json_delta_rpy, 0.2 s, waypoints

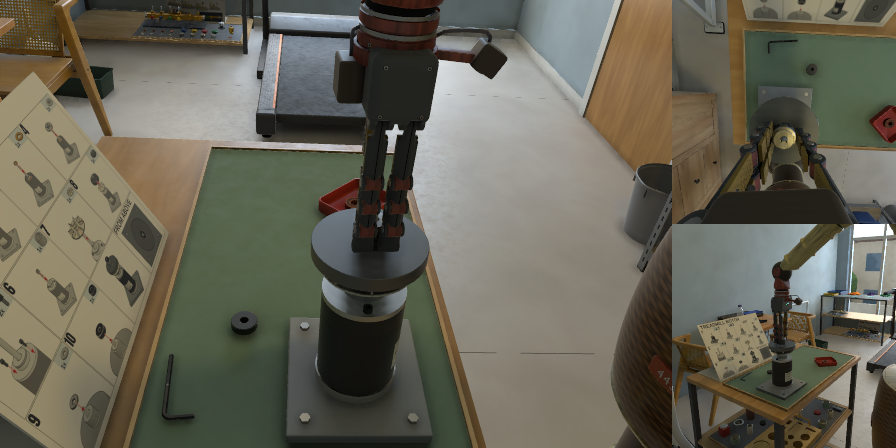R 598 -96 245, 1 0 -100, -16 -99 0, 34. Base. Camera 790 340 568, -27 -77 -57, -95 29 6

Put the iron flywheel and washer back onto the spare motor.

{"arm": {"position": {"x": 1.4, "y": 0.2, "z": 3.2}, "rotation": {"roll": 0.0, "pitch": 0.1, "yaw": 0.0}, "grip": 0.00}, "base": {"forward": -0.1, "left": 0.0, "turn_left": 0.0}}
